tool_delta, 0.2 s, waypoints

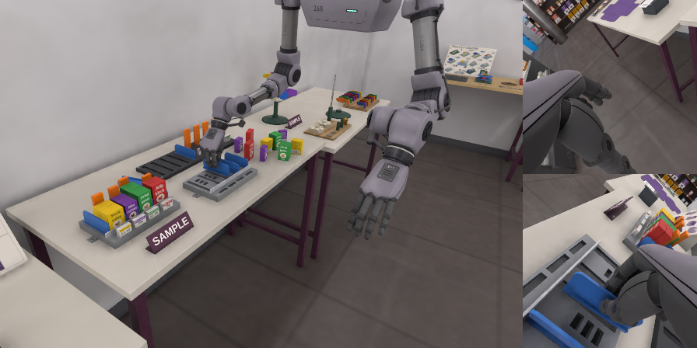R -150 588 1156, 3 100 8, -43 8 -90, 0, tips 15 40 123, 21 54 125, 5 53 125, -12 42 56, -28 40 51. L 259 440 627, 0 100 0, 66 0 75, 96, tips 15 12 123, 26 -105 124, 5 -106 125, -16 -106 122, -40 -102 103. Base. Camera 660, 2 47 88, 100 -4 0

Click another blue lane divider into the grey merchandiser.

R504500506503500507501t504524489i499487494m500488493r500499501l500500501
